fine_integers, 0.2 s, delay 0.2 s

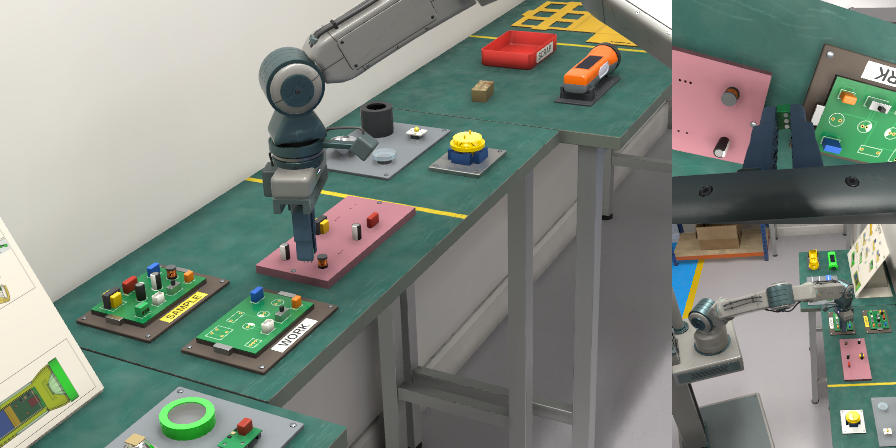R 653 -63 66, 0 -1 -100, -9 100 -1, 10. Camera 228 1155 700, 27 -86 -42, -96 -27 -7
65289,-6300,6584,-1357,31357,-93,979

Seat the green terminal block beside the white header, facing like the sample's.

66510,1282,6620,12322,28806,12,0
